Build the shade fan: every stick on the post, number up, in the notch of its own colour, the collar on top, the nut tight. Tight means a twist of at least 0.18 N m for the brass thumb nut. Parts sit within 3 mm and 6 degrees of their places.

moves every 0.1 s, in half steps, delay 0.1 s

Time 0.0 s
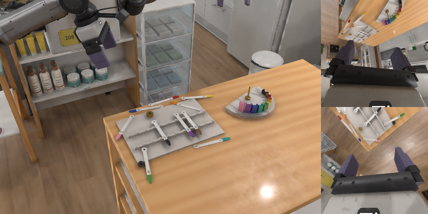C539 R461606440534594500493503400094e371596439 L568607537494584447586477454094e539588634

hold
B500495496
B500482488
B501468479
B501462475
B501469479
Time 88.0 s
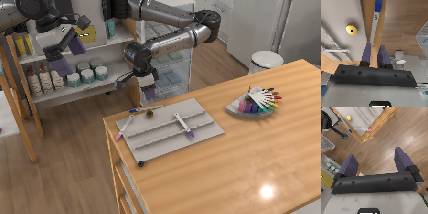C539 R439606431534594498486503401094e349596436 L489673482520598505475500597020e543625531

hold
L500504500500500498480
L500510498500500496500
L500518496502500492500
L502522494504500488500
L502526494504500488500
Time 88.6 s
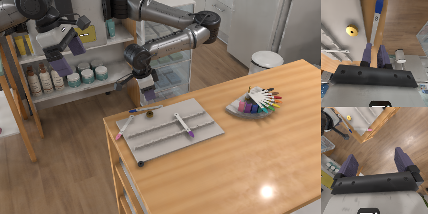C539 R439606431534594498486503401094e349596436 L489675482523597506475500597014e543626529

L502530496504500488500
L502530496502500492500
L502530498500500494500
L500526500500500498500e496506494
L498522500
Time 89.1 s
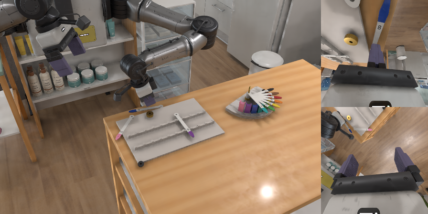C539 R439606431534594498486503401094e349596436 L489682481531595508475500597000e540630525

L500514498
L500508500
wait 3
L500504502
L500502504
L498502508
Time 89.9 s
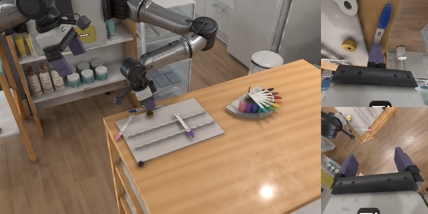C539 R439606431534594498486503401094e349596436 L489685481531595508475500597000e540630525

L498500508
L498498508
L500492504
L500484502500500500519
L500480500
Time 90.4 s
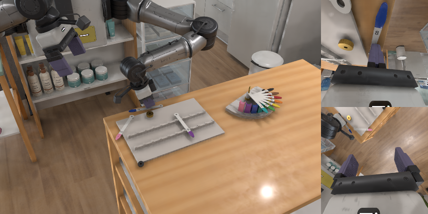C539 R439606431534594498486503401094e349596436 L489684482531595508475500597000e540630526

L498478502500500504500
L498474504498500508500
L500470506496500510500
L500468508496500512500
L498468508496500512500
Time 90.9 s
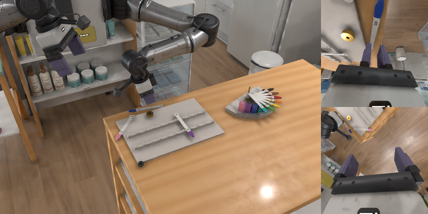C539 R439606431534594498486503401094e349596436 L488679483528596507475500597019e542627528

L498476506498500510500
L498486504
L500494502500500502500
hold
hold
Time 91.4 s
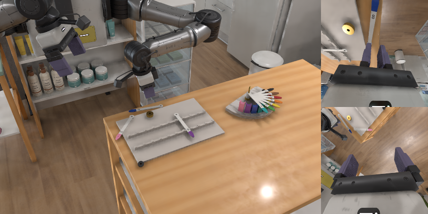C539 R439606431534594498486503401094e349596436 L488673484520598505475500597019e544625532

hold
hold
L498512494498500504500
L496526488498500508500
L496544486498500510500
L494554484496500510500
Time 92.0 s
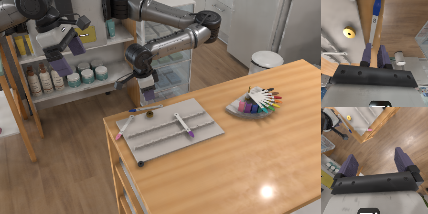C539 R439606431534594498486503401094e349596436 L488676483516599505475500597019e544627532

L496552488496500508500
L498540494
L500526500500500502500
L500514500
hold
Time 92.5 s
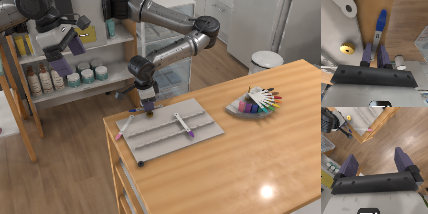C539 R439606431534594498486503401094e349596436 L487686481512599503475500597019e543633533

hold
L500502500500500500481
hold
hold
hold
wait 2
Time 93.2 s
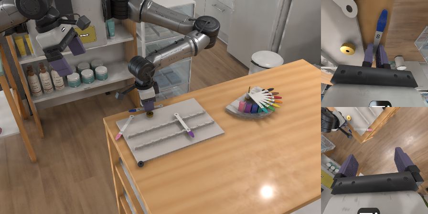C539 R439606431534594498486503401094e349596436 L487687481511599503475500597012e543633533

hold
L500492502
L500478502
L500458500
L500446500e504468498
L500452500
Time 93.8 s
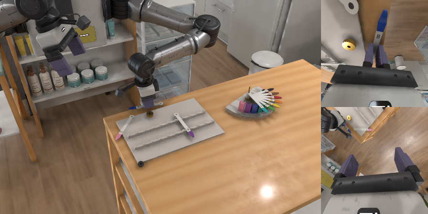C539 R439606431534594498486503401094e349596436 L487682481511599503475500597011e543631533

L500466500
hold
L500494500
hold
hold
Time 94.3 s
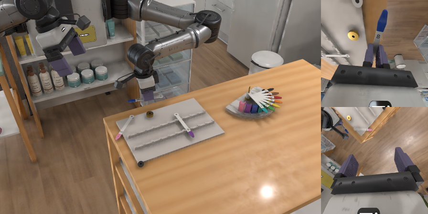C539 R439606431534594498486503401094e349596436 L487675481511599503475500597011e544627533

L518498497498492500500
L540496497496484500500
L576492496490472498500
L604488495486460498500
L624484494480452499500
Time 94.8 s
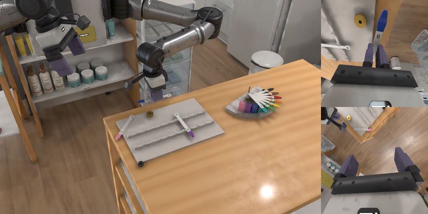C539 R439606431534594498486503401094e349596436 L498673480512599500461505592011e546626539

L630482494476450497500
L632482494478450497500
L634482494484448498500
L632482494492448504500e505482542
L630484496500448508500
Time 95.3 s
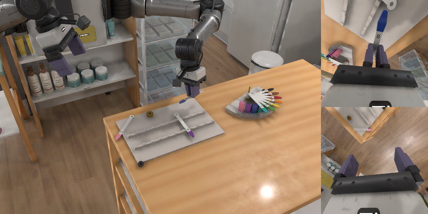C539 R439606431534594498486503401094e349596436 L529669479515598489428518567011e551623560

L630484498510448510500
L628484500518448513500
L628482498520448513500
L626484498518448511500
L614488498514452508500
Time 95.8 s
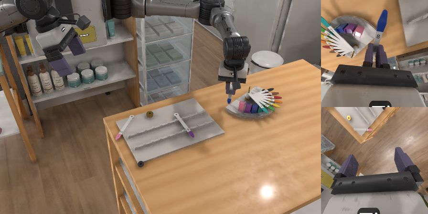C539 R439606431534594498486503401094e349596436 L567664478505600506403503522011e551621557

L594494497510460504500
L562504496506474500500
L532514497504488498500
L510518498502496498500
L502516498
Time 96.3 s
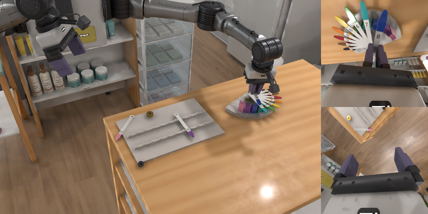C539 R439606431534594498486503401094e349596436 L584664478499599513400500497011e548621545

L500510498
hold
hold
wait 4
L500502500
L500504500498500500500
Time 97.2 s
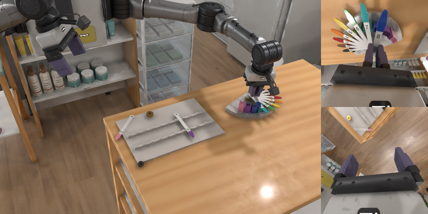C539 R439606431534594498486503401094e349596436 L585667478500599514400500496011e548622545

L500506502494500496500
L498506504488500490500e509494534
L498510504484498487500
L498512502484498489500
L498516500
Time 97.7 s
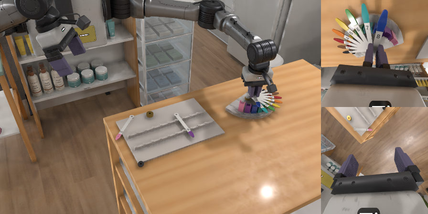C539 R439606431534594498486503401094e349596436 L585669478507600505400507495011e550621550

L500516500
L500514500502500502500
L500508500
L500504500502500502500
hold
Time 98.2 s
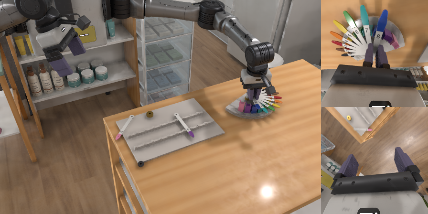C539 R439606431534594498486503401094e349596436 L585671478507600503400508495011e550622552

hold
L500500500
hold
L500504500504500502500
L500508500506500506500
L500512500508500508500
L500514500510500510500
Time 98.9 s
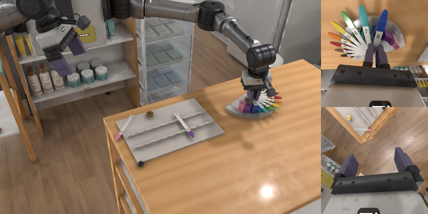C539 R439606431534594498486503401094e349596436 L585673478504600506400504495011e549623550

L500512500510502508500
L500508500506500504515
L500504500502500502509
hold
hold
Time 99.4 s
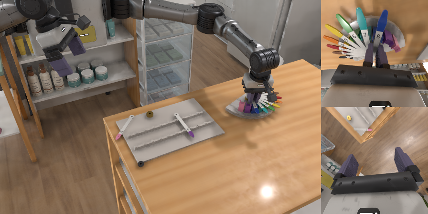C539 R439606431534594498486503401094e349596436 L585675478499599512400500496011e548624546

hold
hold
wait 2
L500492500500500500504
L500482500
L494466498500498500500
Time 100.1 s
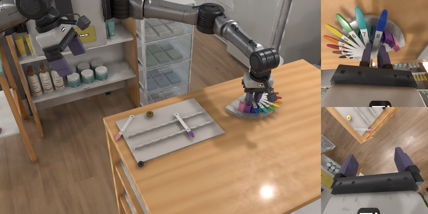C539 R439606431534594498486503401094e349596436 L585674478499599512400500496020e548624546

L482458493500496500500
L453464481500492498500
L423480472500488498500
L397494463498484500500
L383502458498480500500e498500488
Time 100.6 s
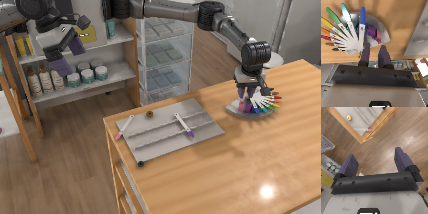C539 R439606431534594498486503401094e349596436 L573666474500599511401501489023e549622547

L373504454498478500500
L373504454500478502500
L373506454500478504500
L375506454500478504500
L377506456500480502500e480506445
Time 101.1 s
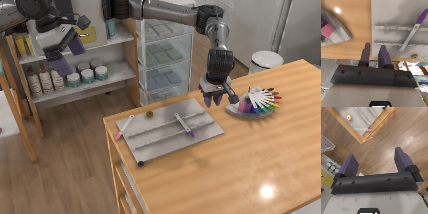C539 R439606431534594498486503401094e349596436 L540667462497599510405500470023e547623540

L387504459502482502500e478504445
L413502469502486502500e481502453
L445502482502490500500
L474500491500496500500
hold
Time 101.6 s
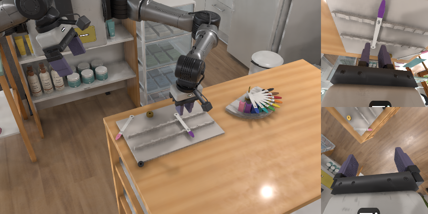C539 R439606431534594498486503401094e349596436 L518668455496599511409501458023e542624528

hold
hold
hold
L498512504
L498526506
L498544510
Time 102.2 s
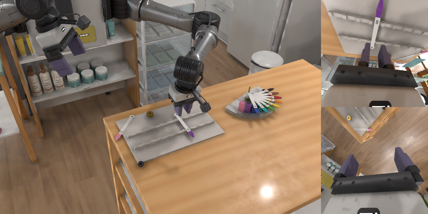C539 R439606431534594498486503401094e349596436 L517670455495599511409500458023e542625528

L498554510
L498552508
L498538504
L500522500
L500512500
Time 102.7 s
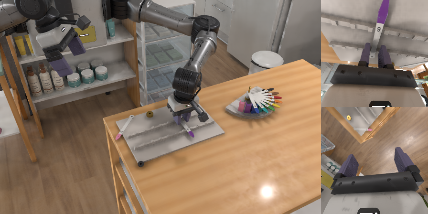C539 R439606431534594498486503401094e349596436 L517681456495599511409500458023e542630529

L500506500
hold
L500502500500500500476
hold
hold
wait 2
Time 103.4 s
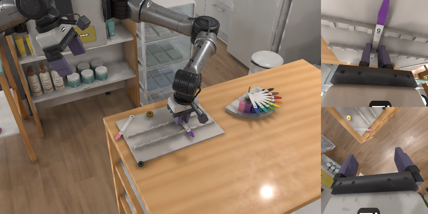C539 R439606431534594498486503401094e349596436 L516682456495599511409500458017e542631529

hold
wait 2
L500496502
L500486502
L500468500
L502450500
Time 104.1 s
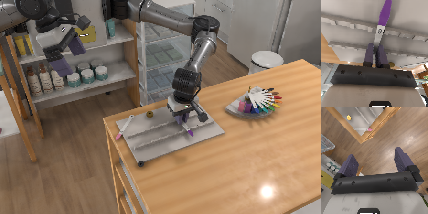C539 R439606431534594498486503401094e349596436 L516681456495599511409500458011e542630530

L502448500
L500458500e502476498
L498476500
L500490500
hold
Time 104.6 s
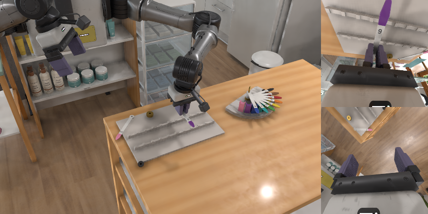C539 R439606431534594498486503401094e349596436 L517670456495599511409500458011e543625530

hold
L516498506500504500500
L536496513500510502500
L571492526500520502500
L597488537498528500500
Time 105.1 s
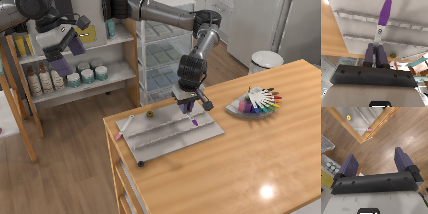C539 R439606431534594498486503401094e349596436 L522669458495599511407499463011e544625531

L613486545500534498500
L619486546500536498500
L621486544502536498500e513482546
L623486546502536498500
L623484546502538498500
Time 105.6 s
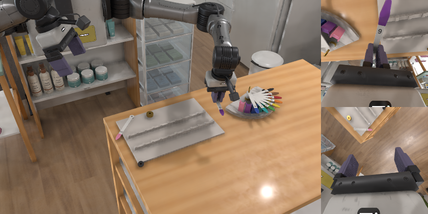C539 R439606431534594498486503401094e349596436 L552666470499599512400500493011e548622545

L619486546502536498500
L607490541502532498500
L589496533500528500500
L559506520500518500500
L530516509500508500500
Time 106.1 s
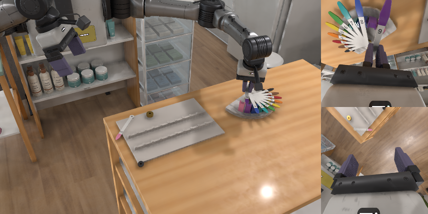C539 R439606431534594498486503401094e349596436 L580663480502599513402500521011e550620551

L508518502
L502514500
L500508500
L500506498
L498502498500502500500
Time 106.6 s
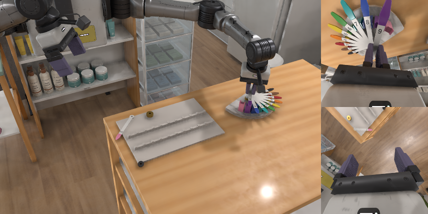C539 R439606431534594498486503401094e349596436 L582667481503599513403500523011e549621550

hold
L500500500
hold
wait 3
L500502500498498498500
L500506502492498496500
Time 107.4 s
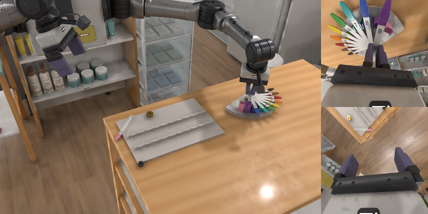C539 R439606431534594498486503401094e349596436 L582667481503599513403500524011e549622550

L500508504488500494500
L500510504484500493500
L498514502482500493500
L500516502488500496500
L500516500e500500508
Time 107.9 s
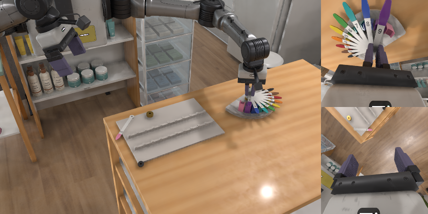C539 R439606431534594498486503401094e349596436 L582669481509600500403509523011e550622557

L500514500502500502500e500498494
L500508500504500504500e500500488
L500504500e500502492
Le500500498
hold
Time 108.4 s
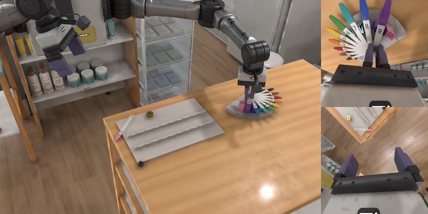C539 R439606431534594498486503401094e349596436 L582672481507600502403507523011e550623557

hold
L500502500504500502500
L500506500508500504500
L500508500512500504500
L500510500512500506500
L500508500510500504500
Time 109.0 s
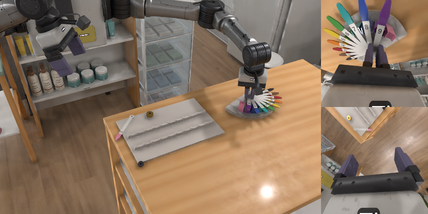C539 R439606431534594498486503401094e349596436 L582673481505600507403504523011e550623554

L500506500506500504515
L500504500502500502509
hold
hold
hold
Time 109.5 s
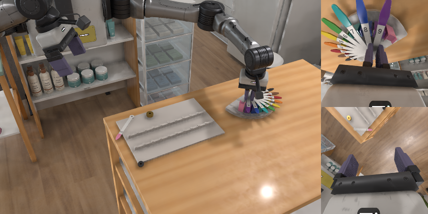C539 R439606431534594498486503401094e349596436 L582674481502599511403500523011e550623551

hold
hold
hold
L500494500502500500504
L500482500
L498466498
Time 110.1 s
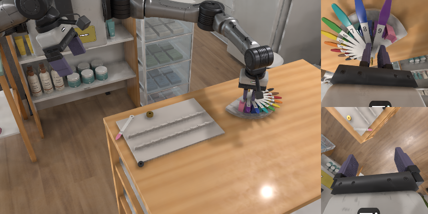C539 R439606431534594498486503401094e349596436 L582674481503599512403500523020e550623551

L492456498
L472460495498502498500
L448470488496502496500
L415488479492504494500
L391500473486504492500e505494522
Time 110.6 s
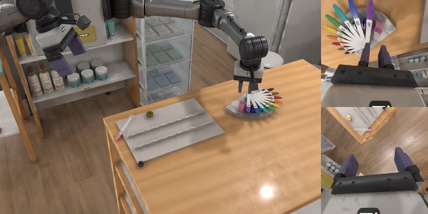C539 R439606431534594498486503401094e349596436 L574664479505599510403502524024e550621553

L381508472480504491500
L379508470476504489500
L377508468472504489500
L377510468472504491500
L375510470478504495500
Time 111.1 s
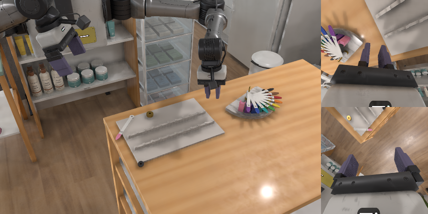C539 R439606431534594498486503401094e349596436 L543666471515598489405518526024e551621557

L375508470486504500500
L373508472498504506500
L375508476510506510500e479504415
L373510476520506511500
L375510478526506513500
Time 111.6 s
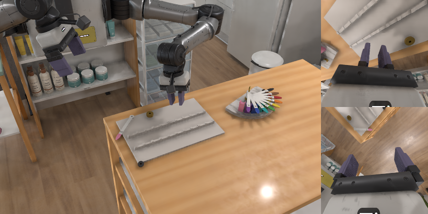C539 R439606431534594498486503401094e349596436 L513668465513598484406517528024e548624544

L373510480528504511500
L375508480528504507500
L381508480522504505500
L391508481516504504500e439506412
L418506487510502502500
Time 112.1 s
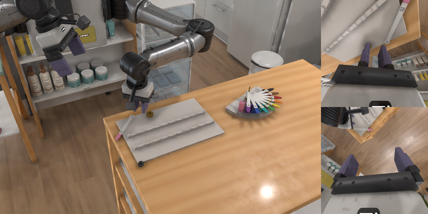C539 R439606431534594498486503401094e349596436 L478670459505600508406502535024e535628516

L448502490
L476502495502500502500
hold
hold
hold
